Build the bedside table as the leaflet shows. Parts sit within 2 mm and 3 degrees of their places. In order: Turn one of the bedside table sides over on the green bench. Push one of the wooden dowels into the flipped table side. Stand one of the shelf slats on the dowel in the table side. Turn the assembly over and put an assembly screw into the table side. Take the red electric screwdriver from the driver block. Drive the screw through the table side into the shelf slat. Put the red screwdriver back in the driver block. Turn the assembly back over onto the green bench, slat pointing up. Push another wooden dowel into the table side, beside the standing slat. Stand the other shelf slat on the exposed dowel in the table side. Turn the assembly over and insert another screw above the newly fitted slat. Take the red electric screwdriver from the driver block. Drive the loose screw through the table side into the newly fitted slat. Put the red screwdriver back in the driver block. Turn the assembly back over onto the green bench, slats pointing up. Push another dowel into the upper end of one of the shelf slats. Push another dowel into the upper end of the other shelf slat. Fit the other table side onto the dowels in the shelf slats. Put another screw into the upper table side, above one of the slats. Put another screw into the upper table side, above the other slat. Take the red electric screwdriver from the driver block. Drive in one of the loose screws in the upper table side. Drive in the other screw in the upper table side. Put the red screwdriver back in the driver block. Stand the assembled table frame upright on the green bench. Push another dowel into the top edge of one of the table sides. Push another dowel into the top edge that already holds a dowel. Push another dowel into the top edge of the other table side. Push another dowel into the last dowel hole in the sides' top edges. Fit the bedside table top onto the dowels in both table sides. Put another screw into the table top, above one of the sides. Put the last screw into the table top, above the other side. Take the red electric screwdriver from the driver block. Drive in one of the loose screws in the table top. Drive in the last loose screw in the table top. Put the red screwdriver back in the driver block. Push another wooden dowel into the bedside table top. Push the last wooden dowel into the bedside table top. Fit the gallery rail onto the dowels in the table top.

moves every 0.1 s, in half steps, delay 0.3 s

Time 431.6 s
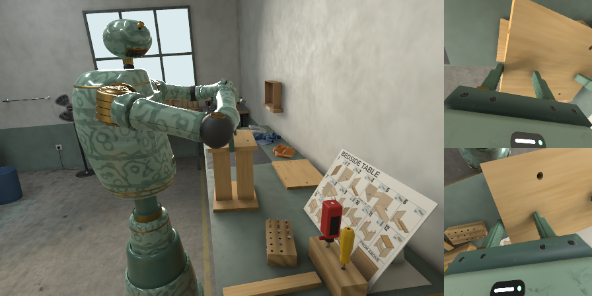C519 R505584493505596527499473596062e493544408 L504583544505597475499475403061e457542614

R499452491 L496454505
R499482496 L497484501
hold
L502500501
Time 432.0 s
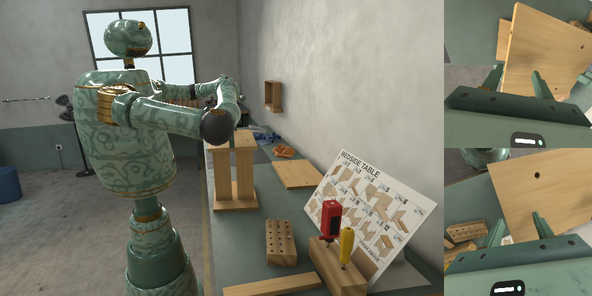C519 R505575491504596528498472596060e494538406 L504575547505596472499472404060e456537615

R501500496499502502500
R510502476502514507500
R522506448505526512460
R534518425507538519460
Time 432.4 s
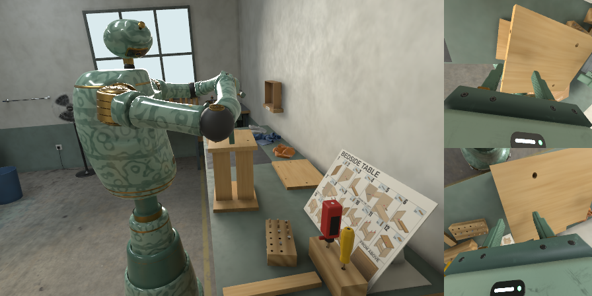C519 R505575491504596527498473596060e494538406 L505574547504596472499472404060e456537615

R543532411509548524468
R545546411507552525500
R542560419505552525500
R538570424503550524500
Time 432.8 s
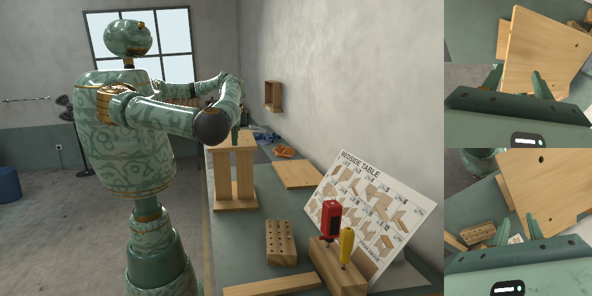C519 R511577478500595531523470593020e487540392 L504574547504596472499472404060e456537615

R538574426501548523500
R536576425502550521500
R534578425502550520500
R534578425500550519500
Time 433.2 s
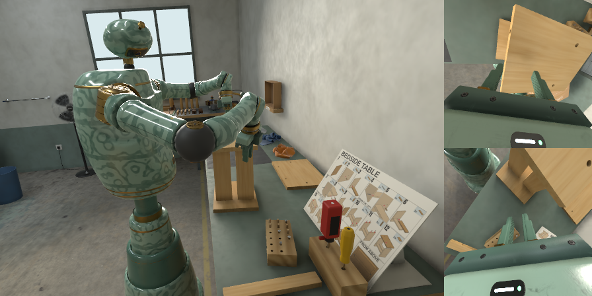C519 R520591461494593536561475575019e479545383 L504574547504596472499472404060e456537615

R533576427501550517500
R532576426502552515500
R530576425502552513500
R530578424500554513500
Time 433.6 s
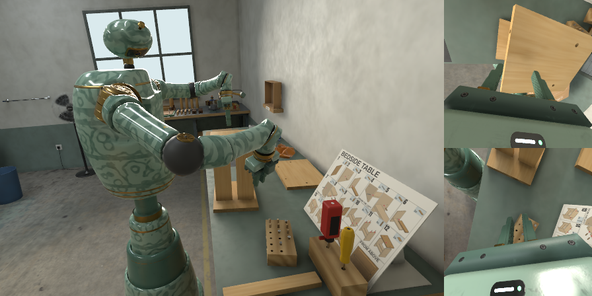C519 R528608444494592539588486546019e474551379 L504574547504596472499472404060e456537615

R530576425501552511500
R526564437500544508500
R519548452498536506500
R510526474499520502500
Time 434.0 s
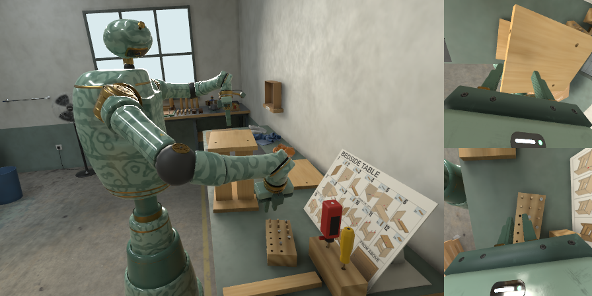C519 R535625427500591542600497508019e470556379 L504574547504596472499472404060e456537615

R502506492500506500500
hold
hold
hold
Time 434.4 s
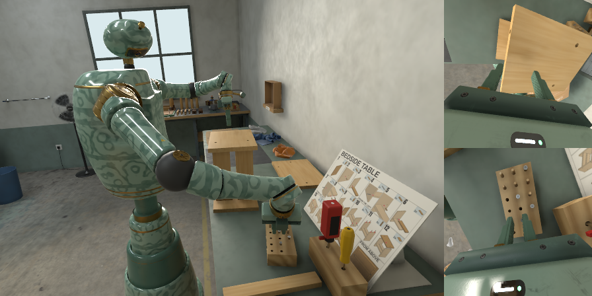C519 R538634418505591542599501486019e470558379 L504574547504596472499472404060e456537615

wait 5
R500500500
R502512501501500498500
R508534500
R509546499501500498500
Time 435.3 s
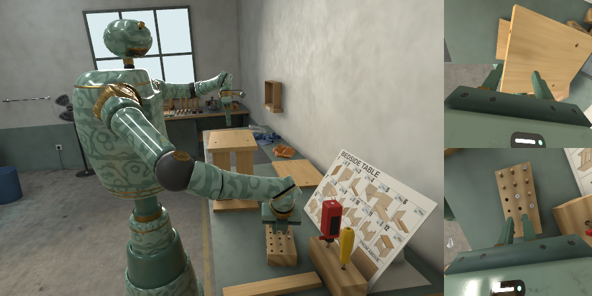C519 R538634419505591542599501486019e470558379 L504575547504596472499472404060e456537615

R504542499
R500528500
hold
hold
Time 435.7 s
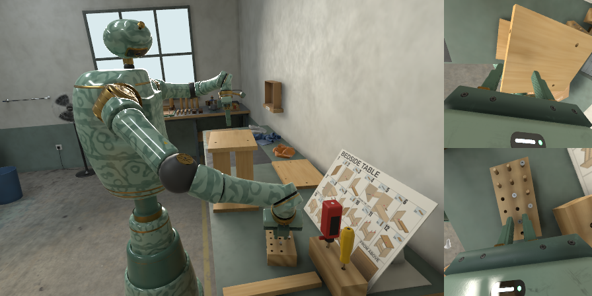C519 R540641418506590542599500486019e471563384 L505575547504596472499472404060e456537615

R500500500
R500500500501500498481
hold
hold
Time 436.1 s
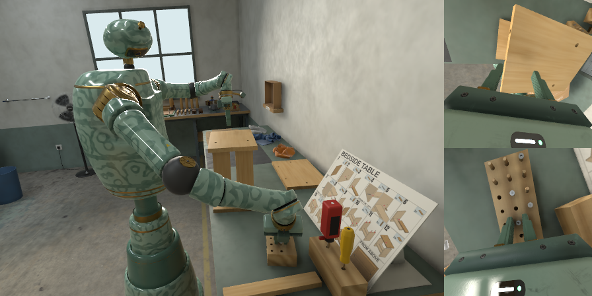C519 R540644418506590542599499486019e472564385 L504574547504596472499472404060e456537615

hold
hold
hold
R500484500
